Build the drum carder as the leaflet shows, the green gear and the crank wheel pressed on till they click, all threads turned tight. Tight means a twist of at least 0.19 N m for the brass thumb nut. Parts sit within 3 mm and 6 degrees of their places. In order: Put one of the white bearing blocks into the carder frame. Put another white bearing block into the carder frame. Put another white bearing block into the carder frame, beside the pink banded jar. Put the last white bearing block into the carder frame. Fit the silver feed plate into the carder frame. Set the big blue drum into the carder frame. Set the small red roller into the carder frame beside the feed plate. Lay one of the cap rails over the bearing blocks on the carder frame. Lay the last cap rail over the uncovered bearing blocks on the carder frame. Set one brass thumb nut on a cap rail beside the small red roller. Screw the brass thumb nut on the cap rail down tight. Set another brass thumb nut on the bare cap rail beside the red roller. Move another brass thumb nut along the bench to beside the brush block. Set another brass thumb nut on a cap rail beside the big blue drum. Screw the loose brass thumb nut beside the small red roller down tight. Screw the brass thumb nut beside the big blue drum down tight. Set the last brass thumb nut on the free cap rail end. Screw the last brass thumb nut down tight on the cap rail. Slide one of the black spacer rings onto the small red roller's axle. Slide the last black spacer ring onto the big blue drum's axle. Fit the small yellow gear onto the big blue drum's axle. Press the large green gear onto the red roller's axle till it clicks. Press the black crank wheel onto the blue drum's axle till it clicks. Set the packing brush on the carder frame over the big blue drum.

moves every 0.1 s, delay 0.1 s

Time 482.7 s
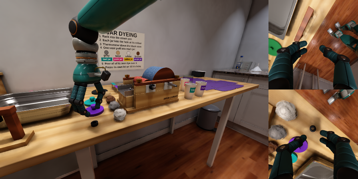C517 R462540330497600496447495415036t500473645i512526647m488526647e525459294 L406505288498600503581503442034t500526645i512475647m488475647e366451224 E491517

R501501499499535500500
R501500499500535500500e501490499
R501500499500534500500
R500500499499534500500
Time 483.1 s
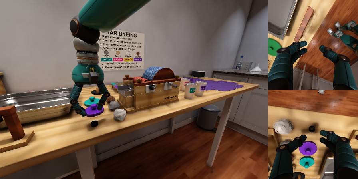C517 R462540330495600498412495452036t500473645i512526647m488526647e525456294 L406506288498600503581503442034t500526645i512475647m488475647e366452224 E491517

R501501499499535500500e499491498
R501500499500535500500
R500499499500535500500
R500499499500535500500
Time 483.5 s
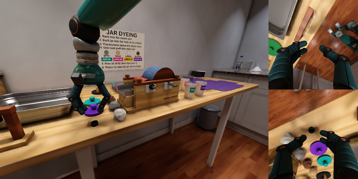C517 R462540329495600500400495502036t500473645i512526647m488526647e525452293 L406505288498600503581503442034t500526645i512475647m488475647e366451224 E491517

R500500499499535500500
R500501499499534501500
R501500500500535500500
R501500499500535500500e500498499
